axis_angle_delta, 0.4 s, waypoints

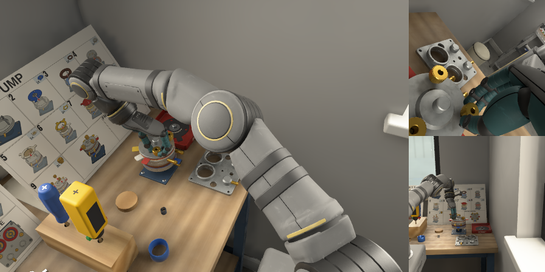R 478 -204 107, 1 -1 -100, -99 -17 -1, 11, tips 12 27 104, 20 50 106, 5 51 105. Base. Camera 143 204 638, 33 -64 -69, -90 -43 -3

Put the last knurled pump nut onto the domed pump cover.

position: 0.0 0.0 0.0; rotation: 0.01 0.01 1.00 9.1; gripper: 1.1; thumb: 0.0 -0.1 0.0; index: 0.0 0.1 0.0; middle: 0.0 0.1 0.0
